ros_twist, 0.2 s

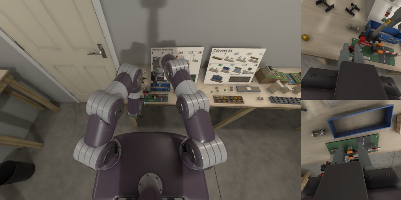R 576 -51 113, -1 0 -100, -3 -100 0, 33. L 469 79 93, 81 -9 -58, -1 -99 15, 13. Base. Head 0 60. Camera 10 0 858, 49 0 -87, 0 -100 0

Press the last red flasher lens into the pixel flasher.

right_twist: {linear: {x: -0.019, y: 0.092, z: 0.020}, angular: {x: 0.00, y: 0.00, z: 0.00}}
right_gripper: {position: 0.033}
left_twist: {linear: {x: 0.001, y: -0.084, z: 0.001}, angular: {x: 0.17, y: -0.65, z: -0.04}}
left_gripper: {position: 0.000}
cmd_vel: {linear: {x: 0.000, y: 0.000}, angular: {z: 0.00}}
head: {pan: 0.00, tilt: 0.00}
